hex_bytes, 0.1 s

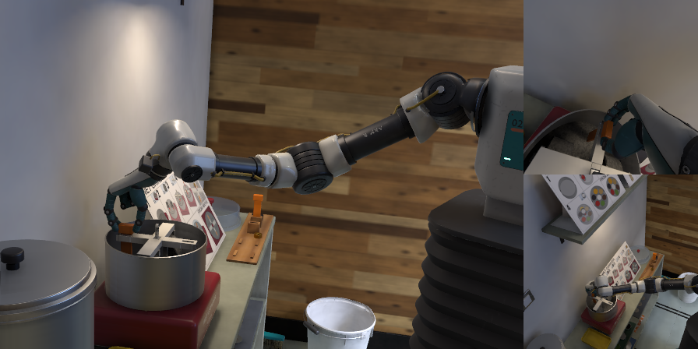R -256 458 1156, 1 100 1, -97 1 26, 27, tips 14 24 124, 24 66 126, 7 67 125, -10 43 57, -22 42 52. Base. Camera 692, 2 27 96, 100 -8 0

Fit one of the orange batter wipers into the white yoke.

7FA7FF809800800800E0E80C8097FA800800800800800800800800800800800800800800800
